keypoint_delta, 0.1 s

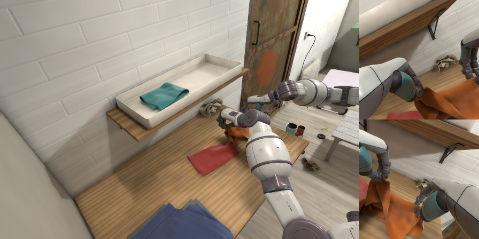R 319 732 916, -26 96 -3, -68 -17 72, 0, tips 26 53 151, 33 73 155, 5 65 153. L 174 707 826, -14 93 35, 64 36 -68, 0, tips 21 -52 152, 25 -71 155, 5 -63 152. Base. Camera 844, -7 61 79, 99 11 0

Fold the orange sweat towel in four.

R492508510507501498507502498t500527488i497476490m502494497 L506513494495498506495497506t505470486i503524490m502506497 B500500500
